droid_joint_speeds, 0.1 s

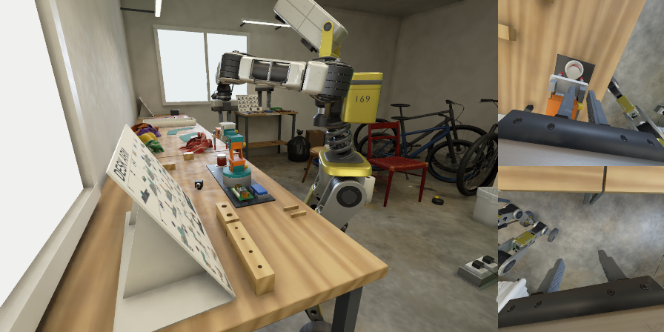R joints 90 86 -68 117 -80 109 -15, 330 -390 267, 0 0 -100, 74 -68 0, 64. L joints 99 -2 -97 69 -79 86 15, 463 -70 188, 0 0 -100, -81 -59 0, 23. Torso joints 437. Base. Camera 145 938 352, 19 -93 -32, -98 -20 -1

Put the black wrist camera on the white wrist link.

[0.00, -0.01, 0.00, 0.00, 0.00, 0.00, 0.01, 0.42, 0.20, 0.14, 0.05, -0.42, 0.16, 0.24, 0.66, 0.79, 0.000, 0.000, 0.000, 0.00]
